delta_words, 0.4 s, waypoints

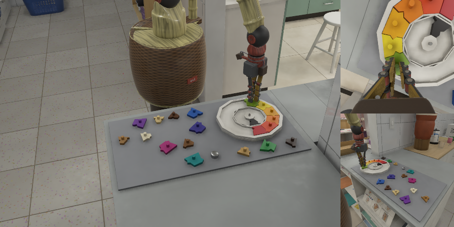R 294 868 1228, 0 100 0, -74 0 -67, 10. Base. Camera 922, -3 60 80, 100 6 0

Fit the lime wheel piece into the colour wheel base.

R down 2 open 12 B500500500
